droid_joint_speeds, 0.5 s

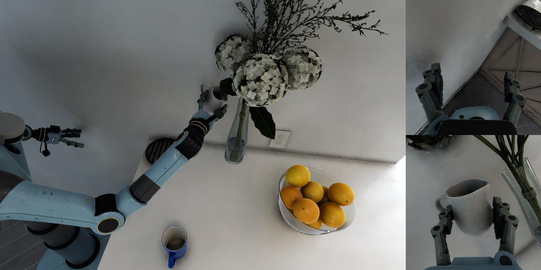R joints 40 22 83 -108 42 -4, 732 -282 333, 87 49 5, 41 -67 -62, 70. L joints -49 -11 141 23 -40 -22, 288 172 15, 81 -21 -54, -11 -97 21, 104. Torso joints 518. Camera 284 -757 819, 45 53 -72, 78 -62 3

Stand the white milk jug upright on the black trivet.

[-0.47, -0.11, 0.54, -0.51, -0.02, -0.12, 0.47, 0.00, 0.00, 0.00, 0.00, 0.00, 0.00, 0.00, 0.000]
